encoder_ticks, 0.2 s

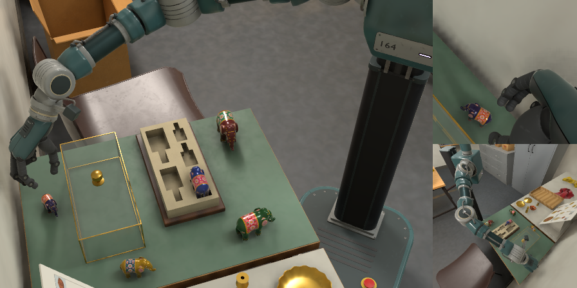R joints 53 69 -61 48 97 -41 -3, 570 -619 83, 6 18 -98, 91 -41 -2, 37, tips 15 21 124, 24 72 125, 6 73 125, -10 40 66, -21 39 60. Torso joints 704. Base. Camera 1125 87 1079, -60 -30 -74, -45 90 0
2652,2832,1358,2592,3156,1578,2013,37,15,21,124,24,72,125,6,73,125,-10,40,66,-21,39,60,704,0,0,2048

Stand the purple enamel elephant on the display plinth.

2664,2812,1324,2546,3168,1597,1998,36,15,21,124,24,72,125,6,73,125,-9,40,66,-21,39,59,703,0,0,2048
